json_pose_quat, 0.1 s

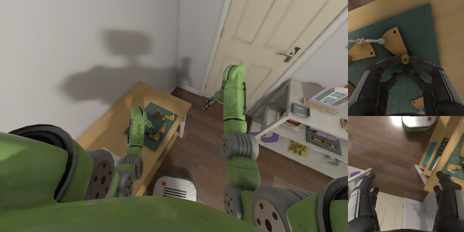R 569 -178 277, 0 0 -100, 0 100 0, 126, tips 18 -74 147, 18 74 147, -18 74 147, -18 -74 147. L 432 263 35, -8 -9 -99, -77 63 0, 12, tips 19 12 146, 18 -16 146, -18 -5 145, -18 5 145. Base. Camera 103 12 870, 53 9 -85, 17 -99 0
{"right": {"position": [0.569, -0.178, 0.277], "rotation": [0.001, 0.000, -1.000, 0.000], "gripper": 0.126, "thumb": [0.018, -0.074, 0.147], "index": [0.018, 0.074, 0.147], "middle": [-0.018, 0.074, 0.147], "ring": [-0.018, -0.074, 0.147]}, "left": {"position": [0.432, 0.263, 0.035], "rotation": [0.053, 0.428, -0.902, 0.024], "gripper": 0.012, "thumb": [0.019, 0.012, 0.146], "index": [0.018, -0.016, 0.146], "middle": [-0.018, -0.005, 0.145], "ring": [-0.018, 0.005, 0.145]}, "base": [0.000, 0.000, 0.000]}

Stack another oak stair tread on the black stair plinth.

{"right": {"position": [0.568, -0.178, 0.277]}, "left": {"position": [0.431, 0.269, 0.075], "rotation": [0.054, 0.436, -0.898, 0.024], "gripper": 0.000, "thumb": [0.019, -0.005, 0.138], "index": [0.018, 0.011, 0.133], "middle": [-0.018, 0.021, 0.130], "ring": [-0.018, -0.019, 0.131]}}
